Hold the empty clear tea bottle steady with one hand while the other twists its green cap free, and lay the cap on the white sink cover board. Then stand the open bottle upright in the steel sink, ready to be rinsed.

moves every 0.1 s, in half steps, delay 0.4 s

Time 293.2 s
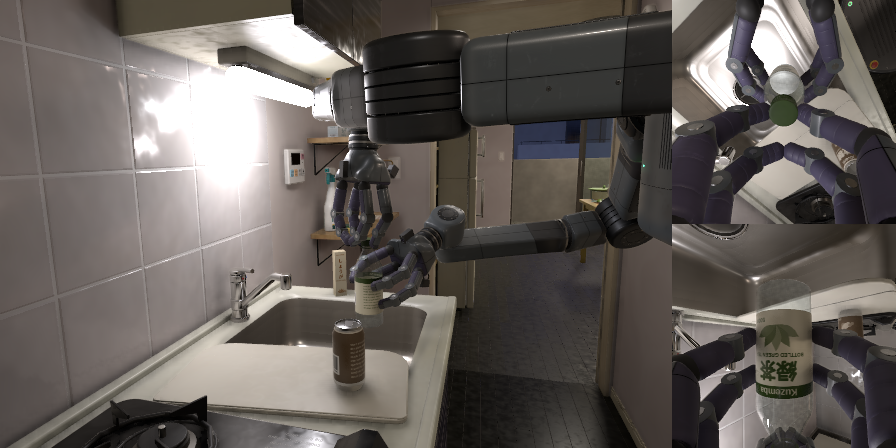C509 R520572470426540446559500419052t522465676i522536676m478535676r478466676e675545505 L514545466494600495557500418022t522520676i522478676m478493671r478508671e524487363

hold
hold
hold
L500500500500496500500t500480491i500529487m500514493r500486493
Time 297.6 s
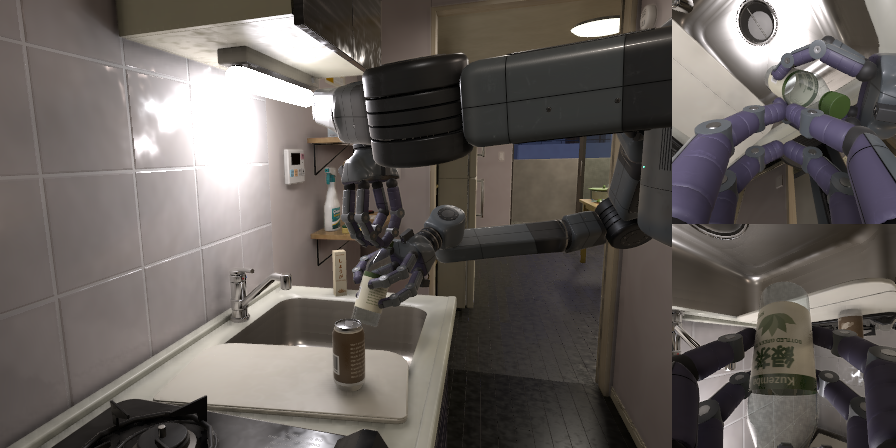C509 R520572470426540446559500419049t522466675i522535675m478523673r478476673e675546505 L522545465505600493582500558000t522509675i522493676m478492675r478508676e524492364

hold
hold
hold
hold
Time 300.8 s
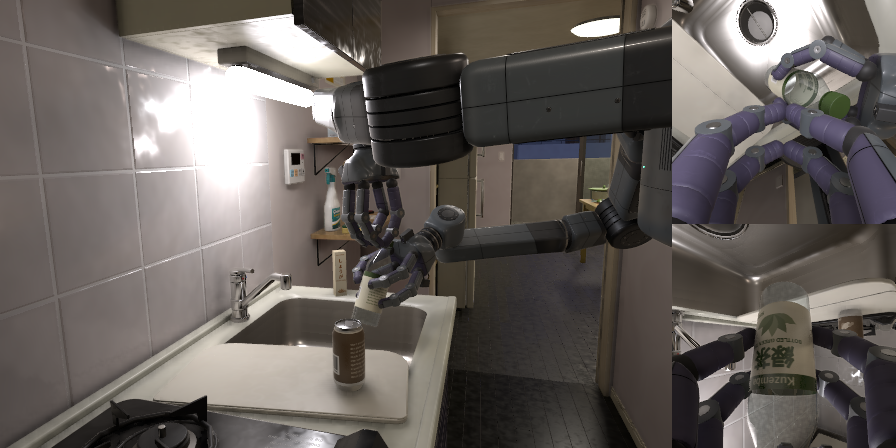C509 R520572470426540446559500419049t522466675i522535675m478523673r478476673e675546505 L522545465505600493582500558000t522509675i522493676m478492675r478508676e524492364

hold
hold
hold
hold
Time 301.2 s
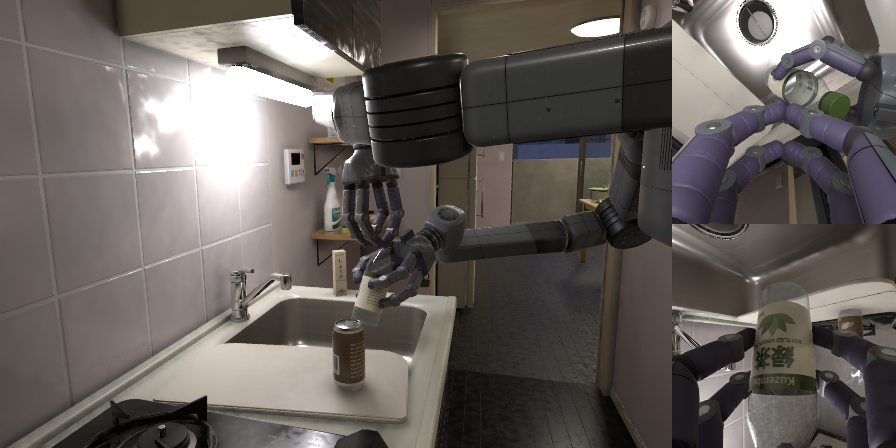C509 R520572470426540446559500419049t522466675i522535675m478523673r478476673e675546505 L522545465505600493582500558000t522509675i522493676m478492675r478508676e524492364

Lr500497498
hold
hold
Rr500502499
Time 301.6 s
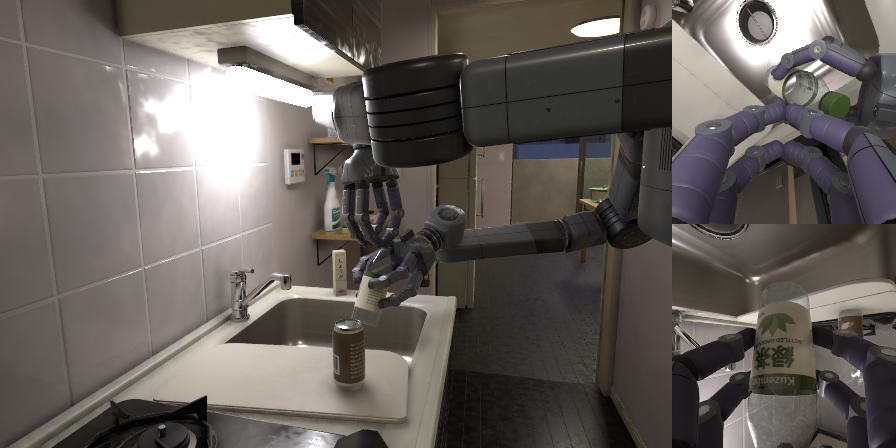C509 R520572470426540446559500419049t522466675i522535675m478523673r478476673e675546505 L522545465505600493582500558000t522509675i522493676m478492675r478508676e524492364

hold
hold
hold
hold
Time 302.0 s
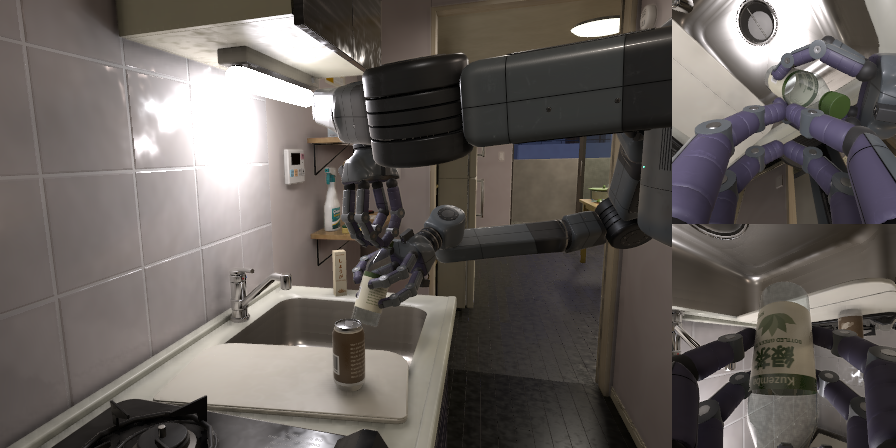C509 R520572470426540446559500419049t522466675i522535675m478523673r478476673e675546505 L522545465505600493582500558000t522509675i522493676m478492675r478508675e524492364

hold
hold
hold
Lr500497499
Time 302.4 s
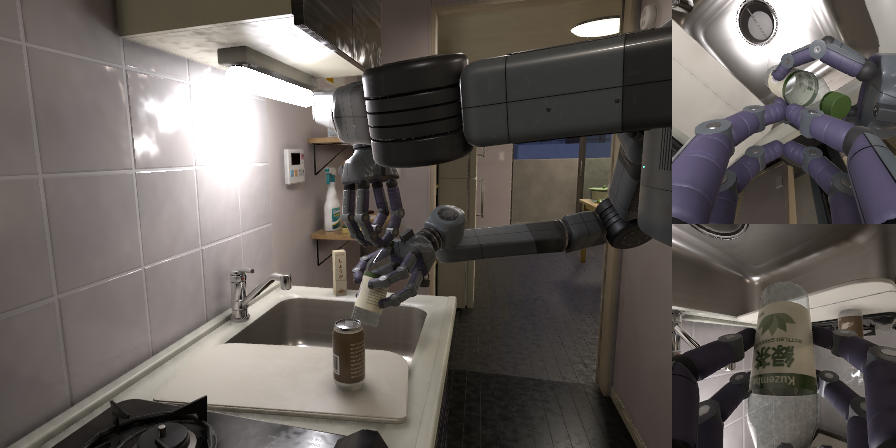C509 R520572470426540446559500419049t522466675i522535675m478522673r478477673e675546505 L522545465505600493582500558000t522509675i522493676m478492675r478508675e524492364

hold
hold
hold
hold
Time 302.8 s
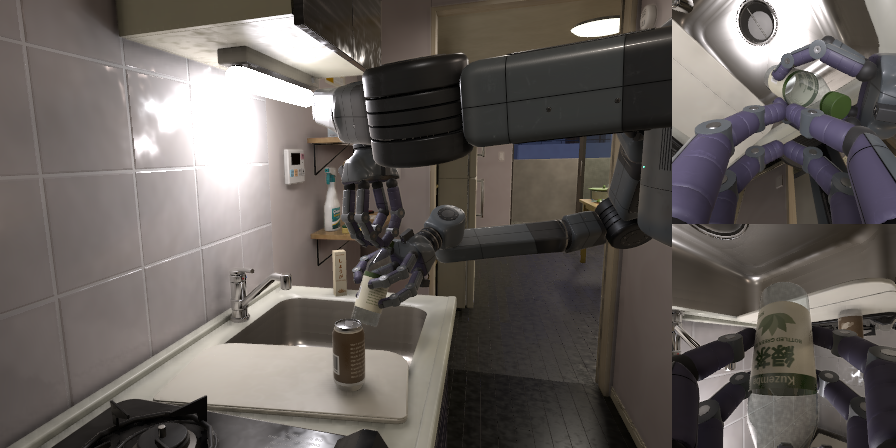C509 R520572470426540446559500419049t522466675i522535675m478522673r478477673e675546505 L522545465505600493582500558000t522509675i522493676m478492675r478508675e524492364

hold
hold
hold
hold
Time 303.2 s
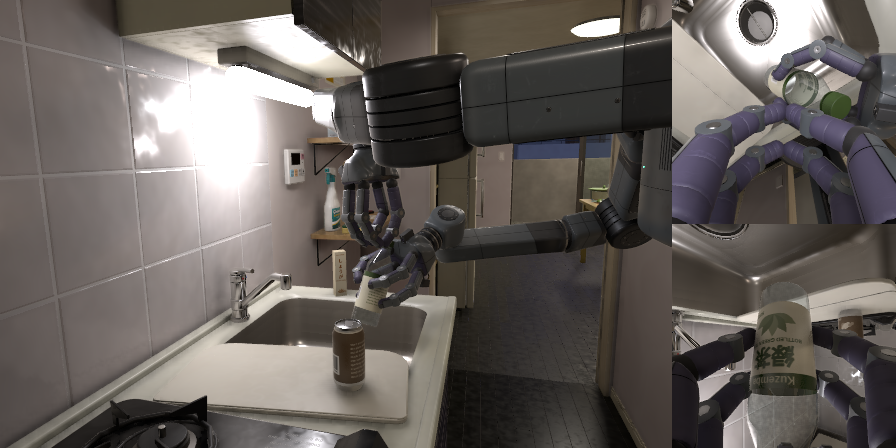C509 R520572470426540446559500419049t522466675i522535675m478522673r478477673e675546505 L522545465505600493582500558000t522509675i522493676m478492675r478509675e524492364

hold
hold
hold
hold
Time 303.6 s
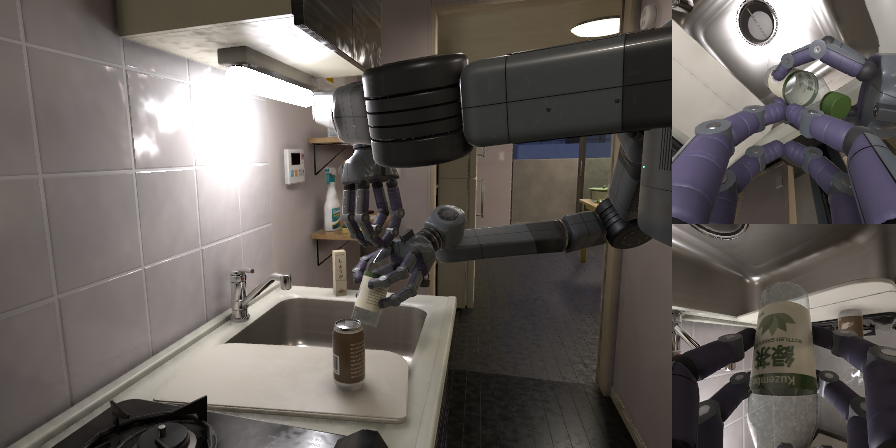C509 R520572470426540446559500419049t522466675i522535675m478522673r478477673e675546505 L522545465505600493582500558000t522509675i522493676m478492675r478509675e524492364

hold
Lm500504499
hold
hold
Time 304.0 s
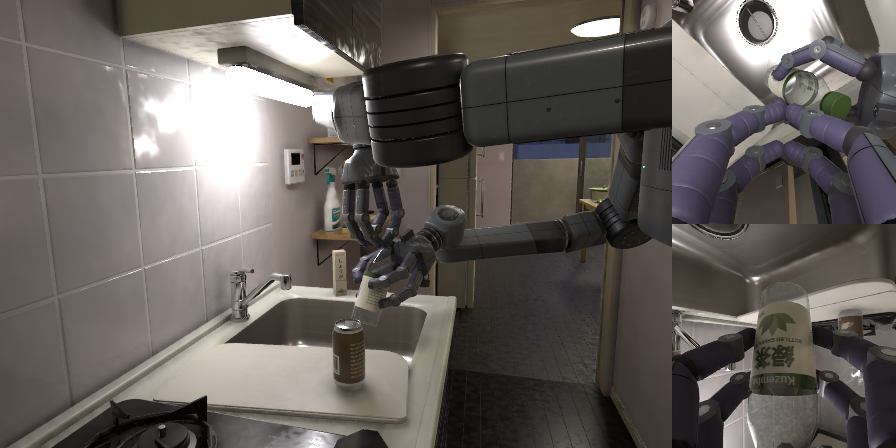C509 R520572470426540446559500419049t522466675i522535675m478522673r478477673e675546505 L522545465505600493582500558000t522509675i522493676m478492675r478509675e524492364

hold
hold
hold
hold
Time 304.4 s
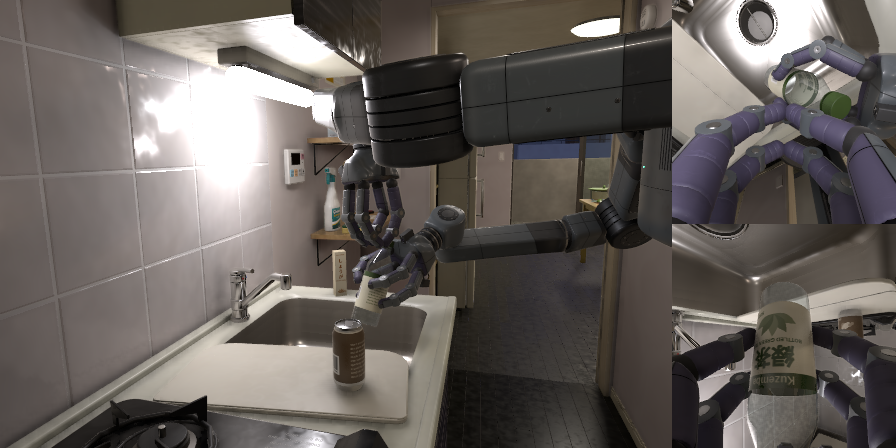C509 R520572470426540446559500419049t522466675i522535675m478522673r478477673e675546505 L522545465505600493582500558000t522509675i522493676m478493676r478509675e524492364

hold
hold
hold
hold
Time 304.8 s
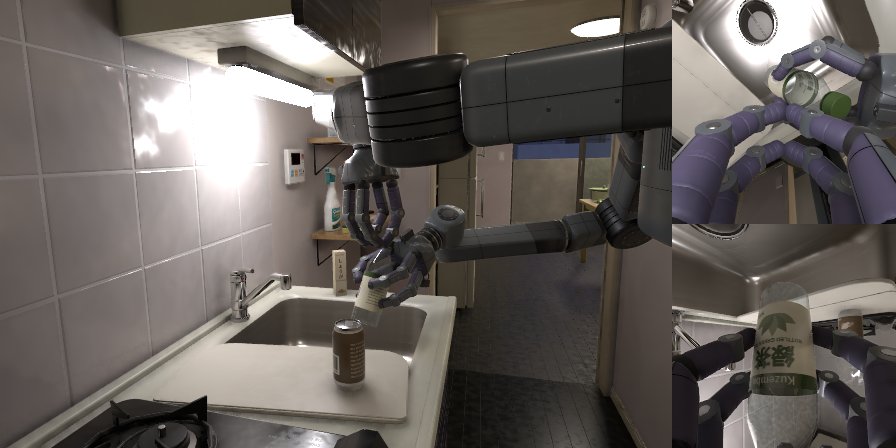C509 R520572470426540446559500419049t522466675i522535675m478522673r478477673e675546505 L522545465505600493582500558000t522509675i522493676m478493676r478509675e524492364

hold
hold
hold
hold
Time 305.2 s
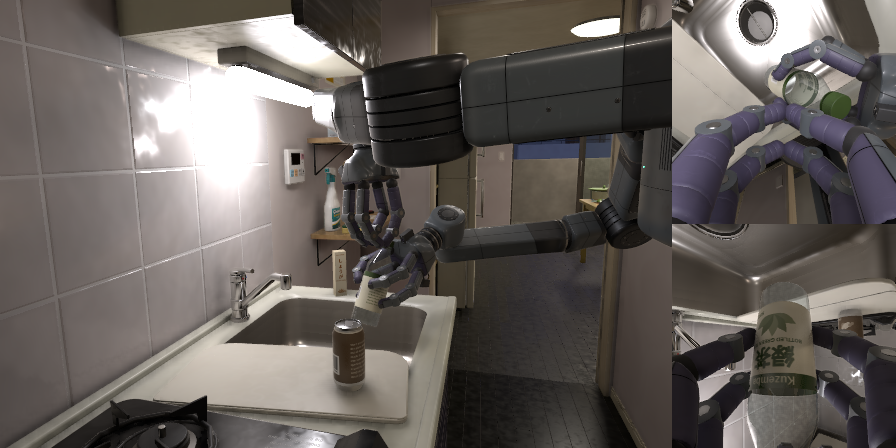C509 R520572470426540446559500419049t522466675i522535675m478522673r478477673e675546505 L522545465505600493582500558000t522509675i522493676m478493676r478509675e524492364

hold
L500498500498506501500t500498499i500502499m500503499
L501494502496512502500t500504500i500496500m500496500r500503500
L502490504495522502500t500516501i500483501m500484501r500515501
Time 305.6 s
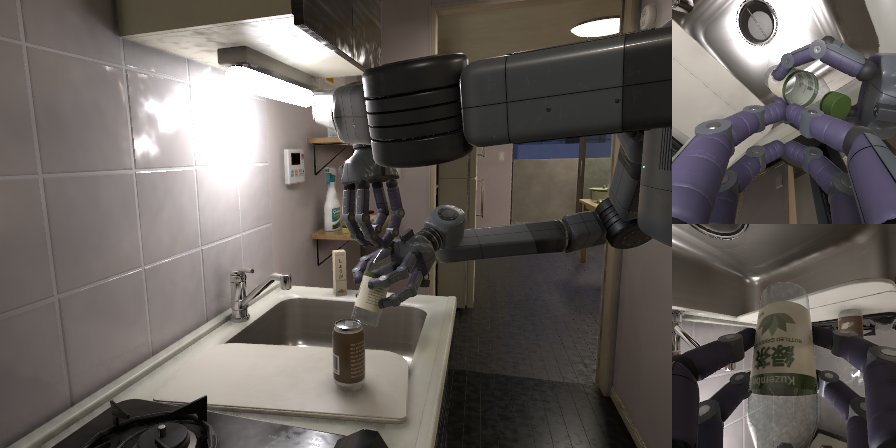C509 R520572470426540446559500419049t522466675i522535675m478522673r478477673e675546505 L522545465505600493582500558000t522509675i522493676m478493676r478509675e524492364

L502488505492532501500t500521500i500475500m500476500r500523500
L505484507488542503500t500519500m500479500e508460529
L506482508486548504500t500510500r500512500e513450534
L505484511486550504500t500503500i500496500m500495500e515448533
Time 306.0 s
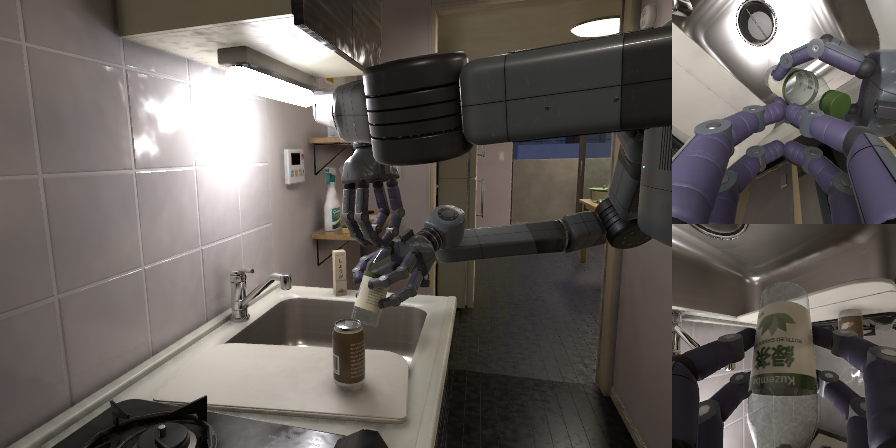C509 R520572469426540446559500419049t522466675i522535675m478522673r478477673e675546505 L522544465504600491585502552000t522511675i522492676m478491676r478510675e525490366

Ri501486497r501500500 L508488512486552504500m500499500r500501500e516452532
L510490513487552506500t500499500
L513494514487550506500
L514496518486550504500t500499500i500501500m500501500r500499500
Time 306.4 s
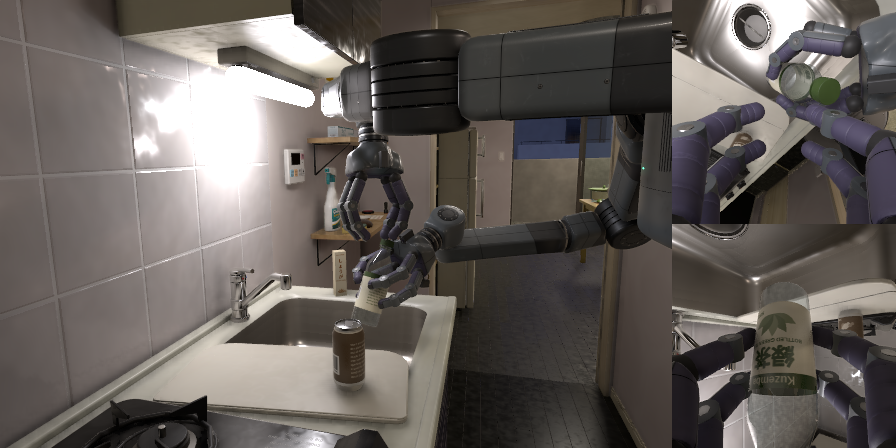C509 R520572469426540446559500419049t522466675i522535675m478522673r478477673e675546505 L522541466498598483596506526043t522532676i522469676m478470676r478530676e527484372

L516500521486550504500
L519502522486550504500t500499500i500501500
L519504522486550504500
L515504520489544505500
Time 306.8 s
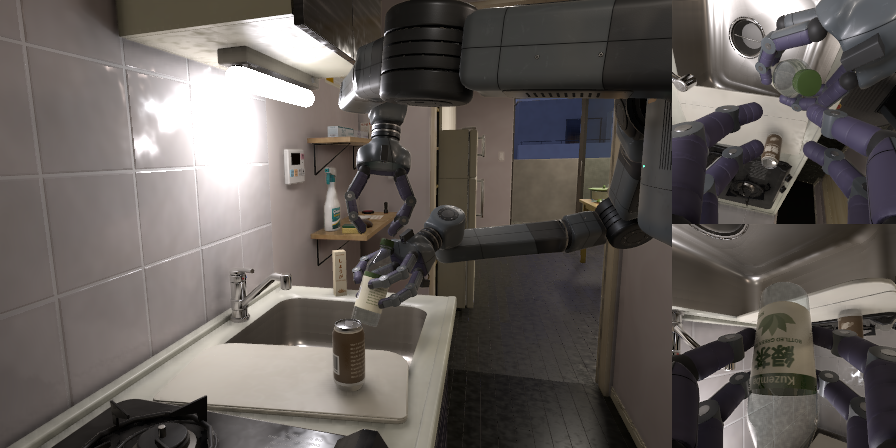C509 R520572469426540446559500419049t522466675i522535675m478522673r478477673e675546505 L524539469486596476598511485044t522531676i522469676m478469676r478531676e530476379

L514504516493538503500
L509500511494526501500
L505500507496514502500
L503500503498506501500
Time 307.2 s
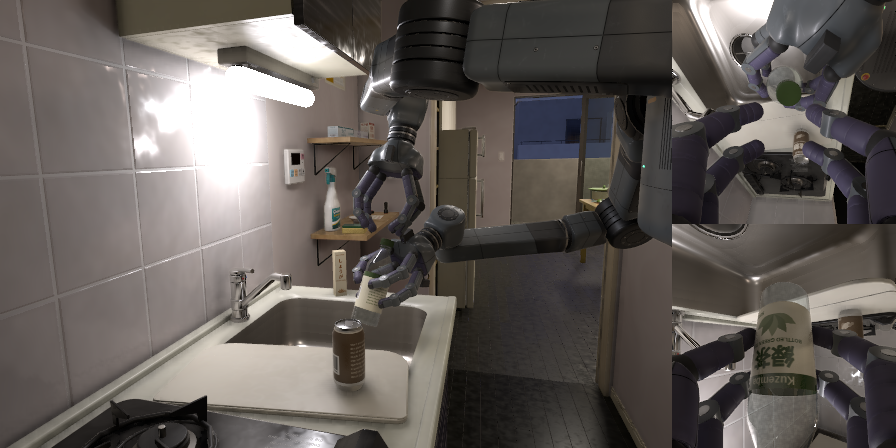C509 R520572470426540446559500419049t522466675i522535675m478522673r478477673e675546505 L527539474473593473585509448042t522531676i522469676m478469676r478531676e535473386

hold
hold
hold
hold
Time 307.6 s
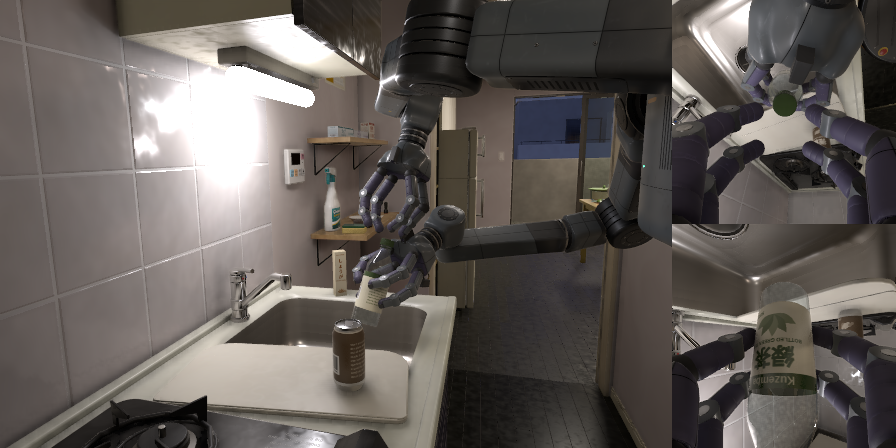C509 R520572470426540446559500419049t522466675i522535675m478522673r478477673e675546505 L529540476466591475571508430041t522530676i522470676m478469676r478530676e537471388

hold
hold
hold
L497506497t500498500i500502500m500502500r500498500
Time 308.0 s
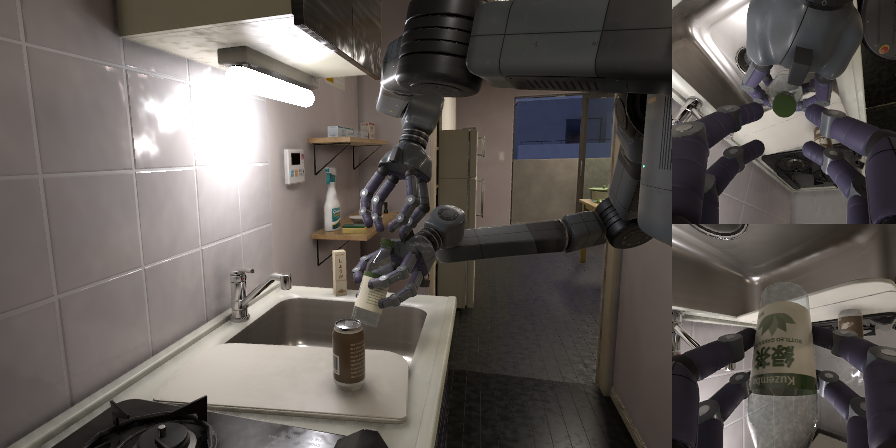C509 R520572470426540446559500419049t522466675i522535675m478522673r478477673e675546505 L530540476466591475571507430041t522530676i522470676m478469676r478530676e537471388

L496512495t500496499i500506499m500506499r500494499
L492520492t500498500i500502500m500502500r500498500
L490526491t500495499i500507499m500507499r500494499
L490522493t500501501i500499501m500499501r500501501
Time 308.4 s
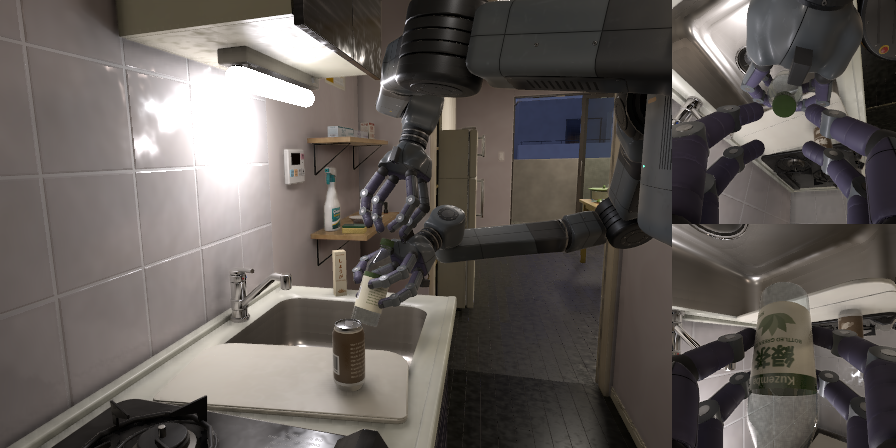C509 R520572470426540446559500419049t522466675i522535675m478522673r478477673e675546505 L530540476466591475571507430041t522530676i522470676m478469676r478530676e537472388

L495514493
L498506496
Lt500501500i500498500m500498500
Lr500501500
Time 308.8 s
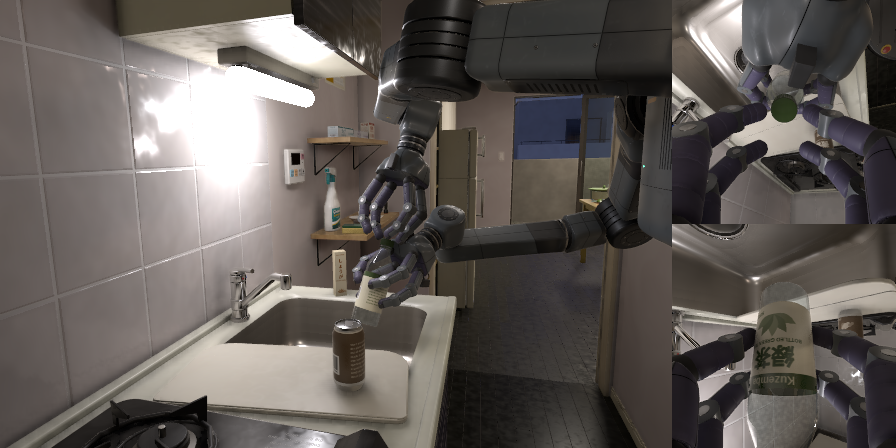C509 R520572470426540446559500419049t522466675i522535675m478522673r478477673e675546505 L528544475466591475571507430034t522527675i522473675m478473675r478527675e536473387

hold
hold
hold
hold
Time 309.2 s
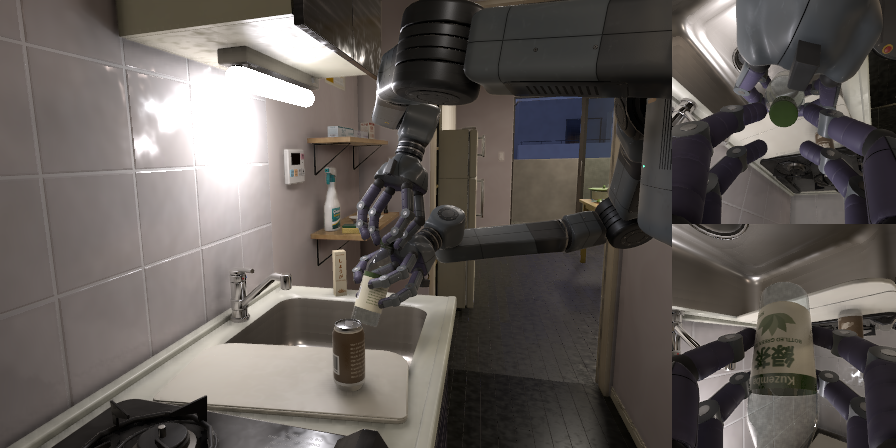C509 R520572469426540446559500419049t522466675i522535675m478522673r478477673e675546505 L527546474466591475571507430036t522528676i522472676m478472676r478527676e535474387

hold
hold
Lt500493500i500507500m500507500r500493500
Lt500488500i500512500m500512500r500488500
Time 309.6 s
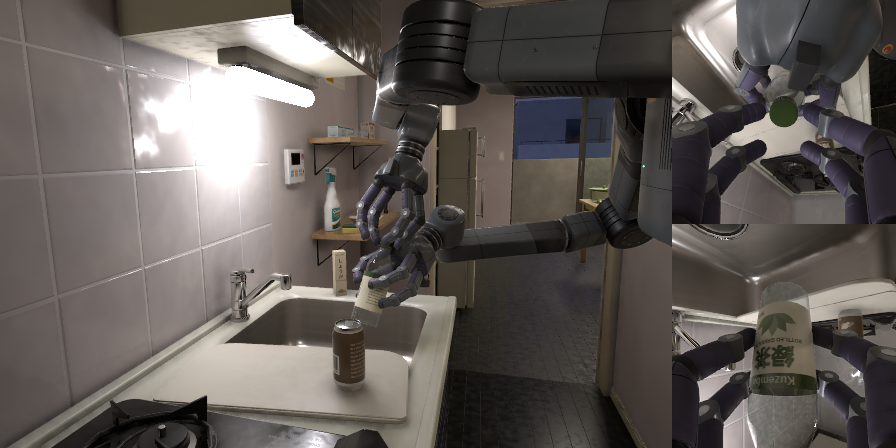C509 R520572470426540446559500419049t522466675i522535675m478522673r478477673e675546505 L527546474466591475571507430037t522528676i522472676m478472676r478528676e535474387

Lt500488500i500512500m500512500r500488500
Lt500498499i500504499m500504499r500496499
Lt500495496i500511495m500507496r500493496
Lt500490495i500518492m500512494r500488494
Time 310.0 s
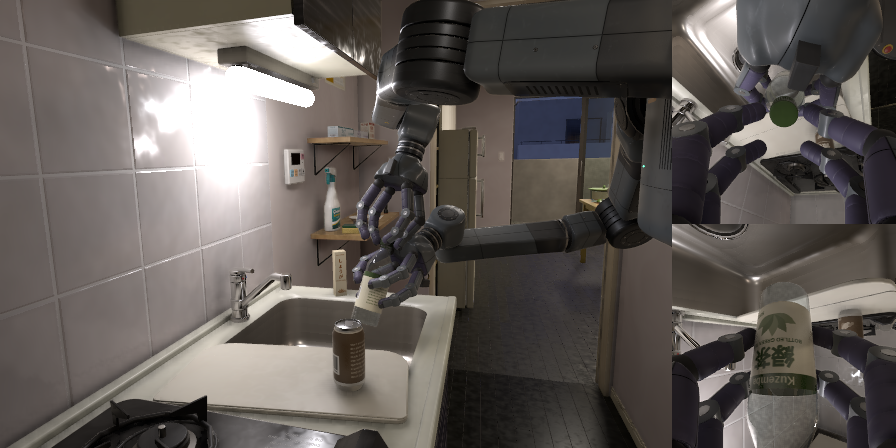C509 R520572470426540446559500419049t522466675i522535675m478522673r478477673e675546505 L527546475466591475571507430031t522525676i522474676m478474676r478526676e535474387

Lt500487495i500518492m500513494r500487494
Lt500486495i500518493m500510496r500490496
hold
hold
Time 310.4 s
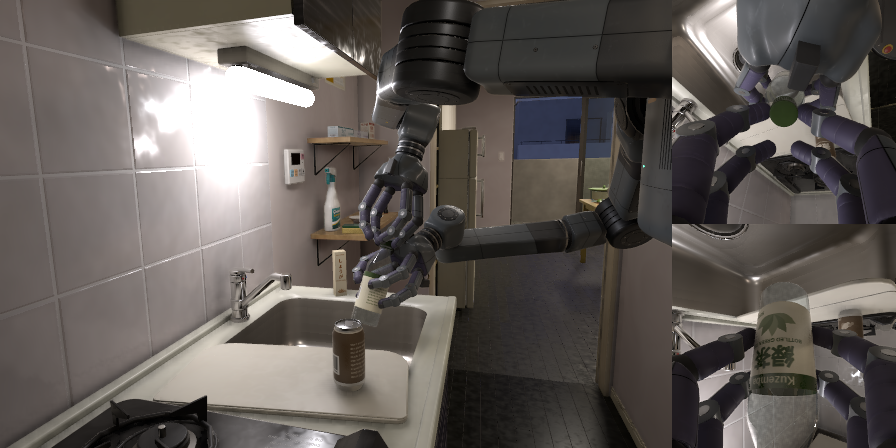C509 R520572470426540446559500419049t522466675i522535675m478522673r478477673e675546505 L527546475466591475571507430024t522522676i522479676m478485674r478515674e535474387

Lm500504499
hold
hold
hold
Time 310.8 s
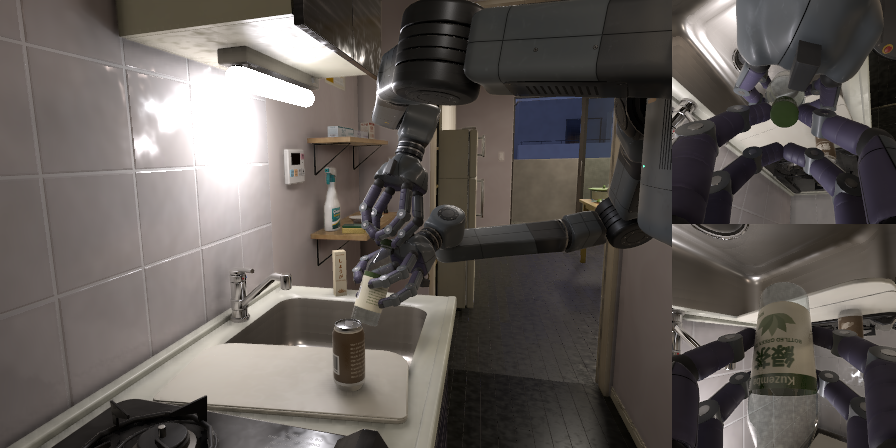C509 R520572470426540446559500419049t522466675i522535675m478522673r478477673e675546505 L527546474466591475571507430022t522521675i522479675m478492671r478508671e535474387

hold
hold
hold
hold
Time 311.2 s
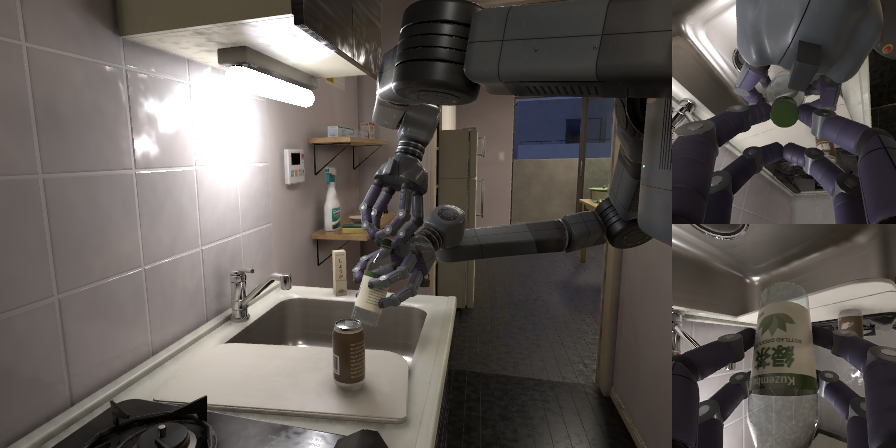C509 R520572470426540446559500419049t522466675i522535675m478522673r478477673e675546505 L527546474466591475571507430022t522521675i522479675m478492671r478508671e535474387

hold
Rt500505499i501492499 L499498498502500499500t500484494i500522491m500508496r500492496
Rt500501500i500499500 Lt500476490i500533484m500519490r500481490
Rt500499500i500501500m500501500r500499500 L497498497501500497500t500474488i500536482m500521488r500479488
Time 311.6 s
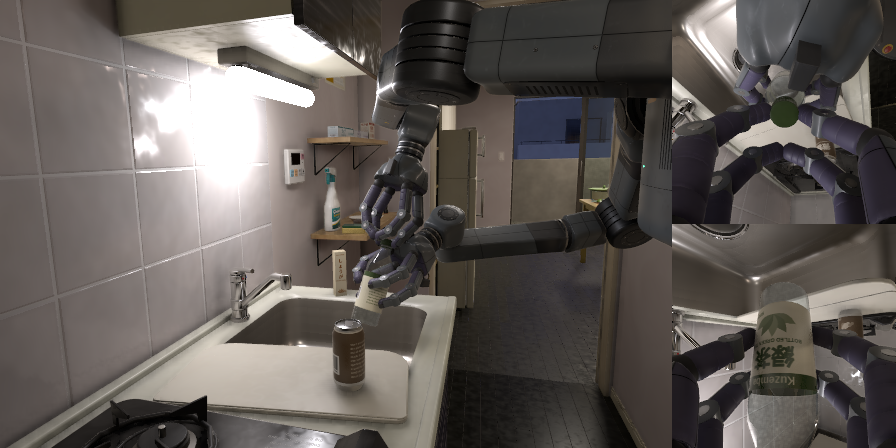C509 R520572470426540446559500419049t522466675i522535675m478522673r478477673e675546505 L527546474466591475571507430022t522521675i522479675m478492671r478508671e535474387

Rt500497500i500503500m500503500r500497500 L497498497503500497500t500473488i500537482m500522488r500478488
R500500500499504503500t500496500i500503500m500505500r500495500 L494498496505500496500
R502498499498508505500t500493500i500507500m500512501r500487501 L490496493506500493500
R503498497496512506500t500489500i500510500m500519502r500481502 L488496488507500490500
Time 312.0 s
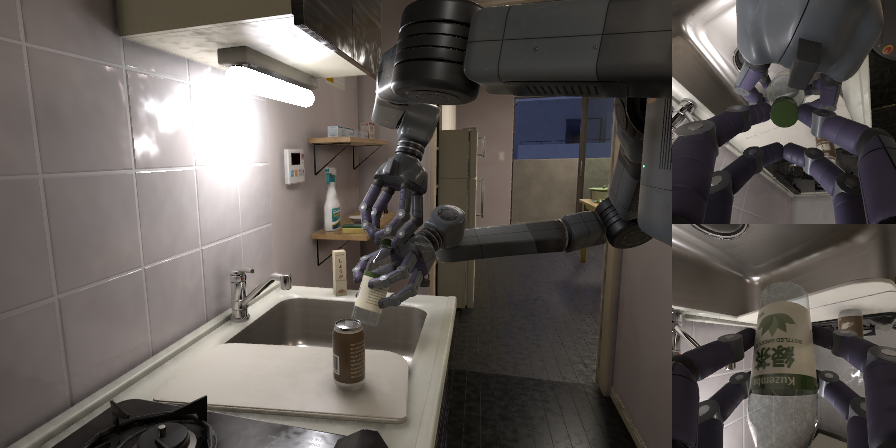C509 R520572470426540446559500419051t522465676i522535676m478523673r478477673e675546505 L527546474466591475571507430022t522520675i522479675m478493671r478507671e535474386

R503496497495516509500i500508500m500518503r500483502 L484496483510500487500
R501496497496520511500t500496500 L477496482512500484500
R502498495495522513500m500506501r500495501 L473496479513500481500
R502496495493524514500 L472498477514500478500
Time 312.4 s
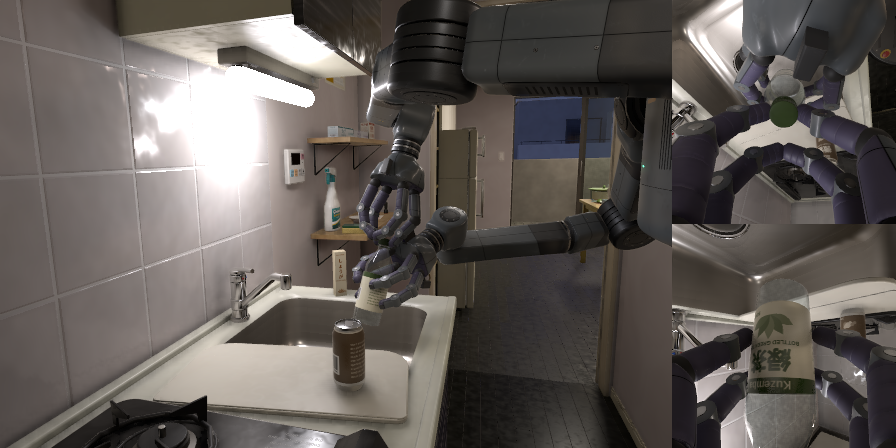C509 R520572470423538449555501417062t522459676i522540676m478530673r478469674e677547503 L525545473471593479571506430021t522519675i522479675m478493670r478507670e532475382

R503496497493526514500m500502500r500498500 L473498479515500480500
R503496497495524513500r500499500 L476502480513500481500
R503498497495520513500 L478502481512500482500
R501498497495516509500 L481502487510500487500
